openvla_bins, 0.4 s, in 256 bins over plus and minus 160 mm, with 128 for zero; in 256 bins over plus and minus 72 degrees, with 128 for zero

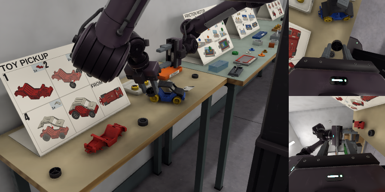R 58 -138 1023, -61 36 -70, 1 90 44, 54. L 21 -22 982, 28 66 70, 90 7 -44, 36. Base. Camera 536, -2 -90 -45

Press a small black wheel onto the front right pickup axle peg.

98 146 95 128 128 128 125 100 117 96 169 145 110 47 128 128 128
